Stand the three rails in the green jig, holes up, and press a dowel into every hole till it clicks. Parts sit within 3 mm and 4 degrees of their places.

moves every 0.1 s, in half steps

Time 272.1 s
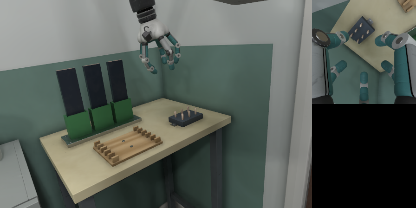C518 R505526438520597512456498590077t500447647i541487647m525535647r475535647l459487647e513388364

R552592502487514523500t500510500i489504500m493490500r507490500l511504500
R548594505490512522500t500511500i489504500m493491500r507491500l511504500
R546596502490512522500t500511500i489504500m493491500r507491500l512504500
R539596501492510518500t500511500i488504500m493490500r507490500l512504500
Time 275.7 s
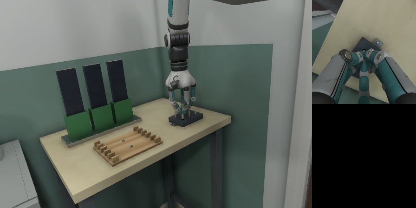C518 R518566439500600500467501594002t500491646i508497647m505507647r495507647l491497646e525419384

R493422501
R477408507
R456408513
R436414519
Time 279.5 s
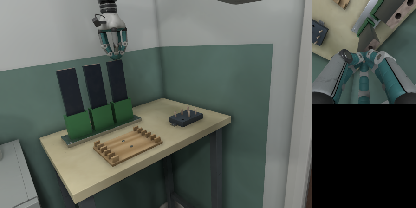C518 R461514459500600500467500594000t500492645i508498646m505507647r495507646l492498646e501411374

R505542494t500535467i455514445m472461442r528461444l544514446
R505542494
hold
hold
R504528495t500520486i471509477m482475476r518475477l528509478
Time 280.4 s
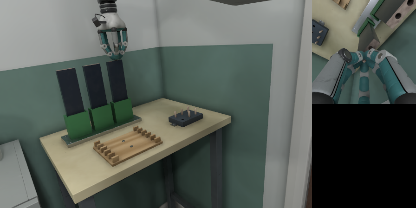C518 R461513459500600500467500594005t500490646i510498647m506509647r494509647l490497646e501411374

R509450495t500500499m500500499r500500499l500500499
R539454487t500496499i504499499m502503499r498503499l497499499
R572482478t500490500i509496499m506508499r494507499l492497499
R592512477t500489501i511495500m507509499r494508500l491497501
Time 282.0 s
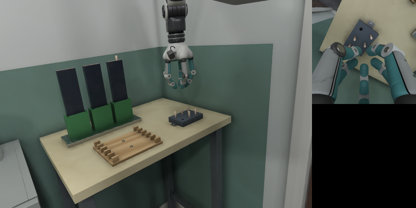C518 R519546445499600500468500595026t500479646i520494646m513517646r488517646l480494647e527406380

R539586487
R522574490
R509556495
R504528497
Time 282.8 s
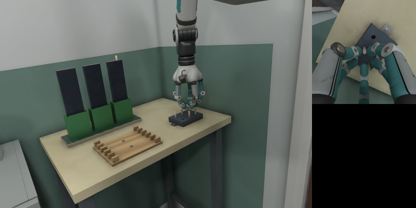C518 R525564444500600500468500595026t500479646i520494647m513517646r488517646l480494647e530418385

hold
hold
hold
R501514498t500502500i498500500r500499500l502500500
R501528498t500505500i495501500m498497500r502497500l505501500
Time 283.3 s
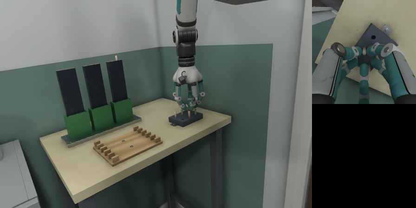C518 R525566444500600500468500595025t500480647i519494647m513517646r488516646l481494647e530419385

R499530497m498497501
R499522497500498500500t500505500i495502500m498497501r502497501l505502500
Rt500505500i495502500m497496500r502497500l505502500
R502502496t500505500i495502500m496495500r503496500l505502500
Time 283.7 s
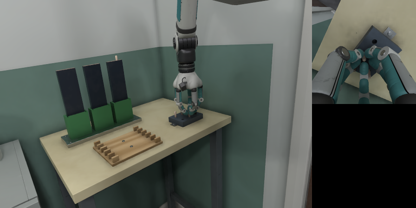C518 R525570444500600500467500594014t500487647i514496647m510513647r491513647l487496647e530424386

Rt500505500i495502500m496495500r503495500l505502500
Rt500505500i494502500m496495500r503496500l506502500
Rt500506499i494502499m496495499r503495499l507502500
Rt500506499i492502501m496494500r504495499l508502501
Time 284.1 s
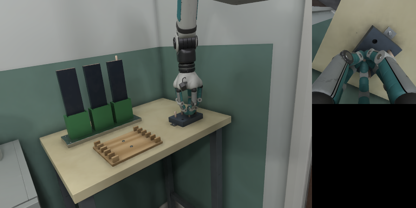C518 R525570444500600500467500594006t500491648i510497648m507510648r493510648l490498649e530424386

Rt500504498i492502499m496495497r503495497l509502498
Rt500509494i485504489m491487490r509488491l516505488
R501498498t500516489i477507480m487481483r513482484l524507479
R501488498t500517488i475508478m486480482r514481483l526508477
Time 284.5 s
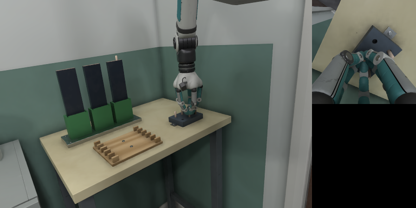C518 R525570444500600500467500594002t500492647i508497648m506508647r494508646l491498648e530424386

R499474497t500516489i476508481m486482484r513483485l525507480
R499450497i477508482l524507482
R496430498
R482414500
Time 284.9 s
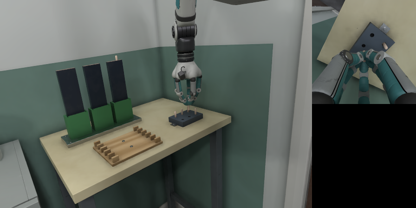C518 R524559444500600500467500594002t500492646i508497647m506508647r494508646l491498648e530416384

R463410503
R441416508
R427428510
R418436510
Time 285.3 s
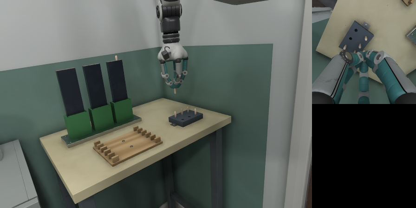C518 R511542446500600500467500594002t500492646i508497647m506508647r494508646l491498648e524405379

R418436510
R418436510
R418434510
R418436510
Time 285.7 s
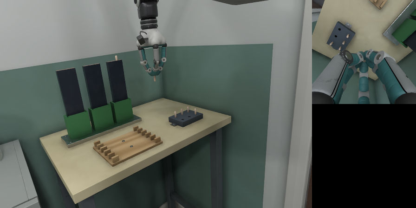C518 R493529449500600500467500594002t500492646i508497647m506508647r494508646l491498648e516401374

R418436510
R418436510t500515490r513483486l525505482
R418436510
R418436510500500500500
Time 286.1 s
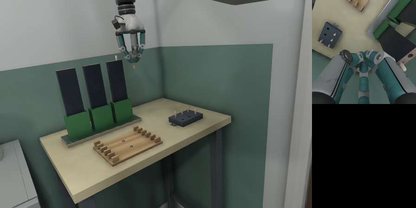C518 R475516451500600500467500594002t500492646i508497647m506508647r494508646l491498648e509399371

R420436511
R421438509
R425448509
R446480506
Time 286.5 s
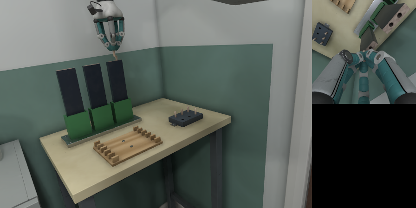C518 R459504454500600500467500594002t500492646i508497647m506508647r494508646l491498648e502402370

R470510503i476509481r513484486
R489516499
hold
hold
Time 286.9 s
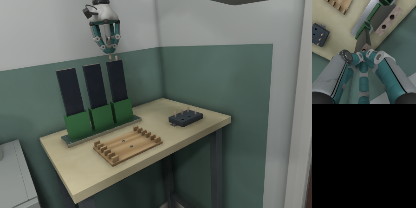C518 R456507454500600500467500594002t500492646i508497647m506508647r494508646l491498648e500405371

hold
R501498498
hold
R500502500
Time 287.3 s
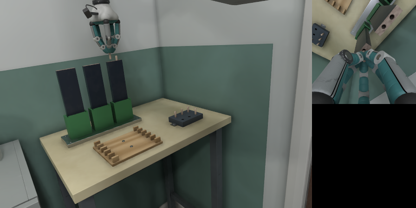C518 R456507454500600500467500594002t500492646i508497647m506508647r494508646l491498648e500405371

R501508503
R501512503
R502512501
R504512497
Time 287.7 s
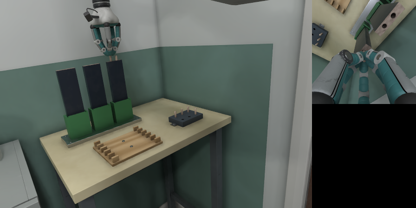C518 R456510455500600500467500594002t500492646i508497647m506508647r494508646l491498648e500407372

R502512496
R502510496
hold
hold
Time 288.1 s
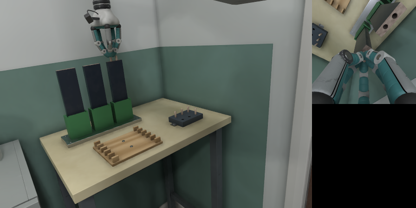C518 R456510455500600500467500594002t500492646i508497647m506508646r494508646l491498648e499408372

Rt500515491r513485487
hold
R502512496t500524482i465512466m480472471r520474474l536509467
R502522496t500535469i455515444m473463449r527465453l546514445
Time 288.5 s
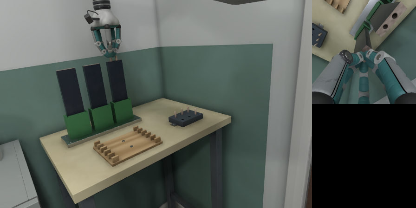C518 R456511455500600500467500594001t500492646i508497647m505507646r494507646l492498647e499408372

R503532495t500536467i454515441m472462446r528464450l547514442
R502534496i455515441
R504540495t500536465i455514443m473462445r527463447l546514441
R505548494
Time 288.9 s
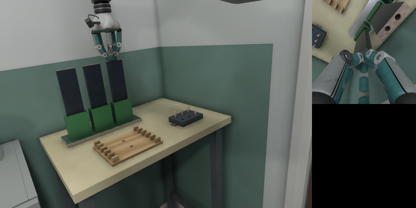C518 R456514455499600501467499594001t500493645i507498646m505507646r494507645l492499647e499410373

R503544495
hold
hold
R503528495t500520486i471509476m482476477r518477478l530508476
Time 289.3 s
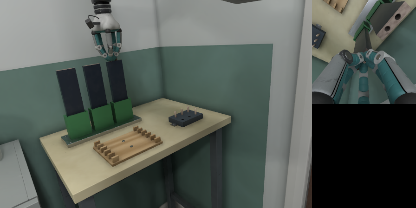C518 R456514455499600502467498594001t500493645i507497646m505507646r494507645l492499647e499410373

R502514496t500499500i499500500m500499500r501500500l501500500
R501504498i500499500m501500500l500500499
R501492498r500501500l499501500
R502466496t500500499i499500499m500500499l500501499
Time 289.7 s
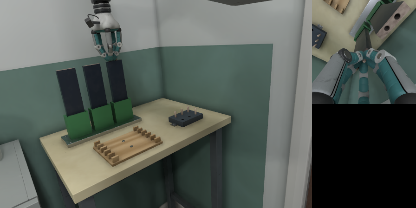C518 R456513455500600500467500594006t500490646i510496647m507509647r493509646l489498648e499410372

R508442497t500500499i500500499r500500499l500500499
R536448495t500496500i504499499m502503499r498503499l497499499
R566482491t500492500i508497499m504507500r495507500l492496499
R584522491t500491501i509497500m504507501r495507501l492496500
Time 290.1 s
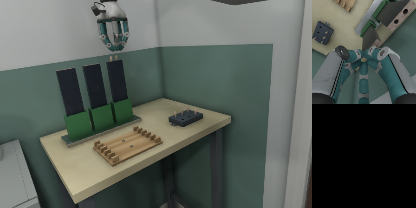C518 R465506454500600500467500594016t500485646i514495646m509513646r490513646l485496646e503402370

R590550491r497505501l494497500
R593564490
R595566491t500498500m501501500
R595564489t500499500
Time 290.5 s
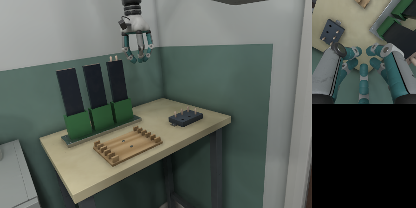C518 R485520453500600500467500594024t500480646i520493647m511516647r488517646l481494647e511400372

R595564489
R595564489
R593564490
R593562490
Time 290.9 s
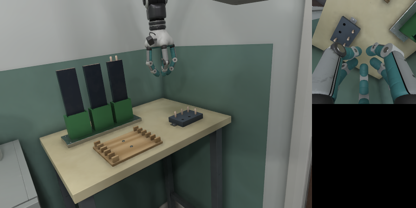C518 R505534452500600500467500594025t500479646i520493647m512516647r488517646l481494647e519403377

R594564489
R595564489
R593566490
R581574492
